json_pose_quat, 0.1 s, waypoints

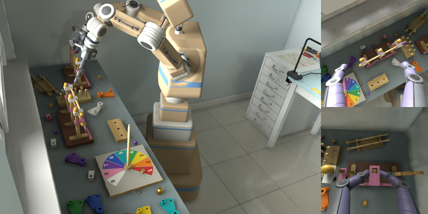R 656 -158 204, 48 21 -85, 41 -91 0, 17, tips 0 -17 144, 0 16 145. L 500 378 362, 37 0 -93, 0 -100 0, 126, tips 0 75 146, 0 -74 147. Base. Camera 198 1568 1051, -6 -81 -58, -100 1 9
{"right": {"position": [0.656, -0.158, 0.204], "rotation": [0.056, -0.941, -0.201, -0.266], "gripper": 0.017, "thumb": [0.000, -0.017, 0.144], "index": [0.000, 0.016, 0.145]}, "left": {"position": [0.500, 0.378, 0.362], "rotation": [0.000, 0.982, 0.000, 0.190], "gripper": 0.126, "thumb": [0.000, 0.075, 0.146], "index": [0.000, -0.074, 0.147]}, "base": [0.000, 0.000, 0.000]}

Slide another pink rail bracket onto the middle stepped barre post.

{"right": {"position": [0.656, -0.158, 0.174], "rotation": [0.056, -0.938, -0.201, -0.276], "gripper": 0.002, "thumb": [0.000, 0.012, 0.128], "index": [0.000, -0.028, 0.115]}, "left": {"rotation": [-0.003, 0.982, -0.001, 0.187]}}
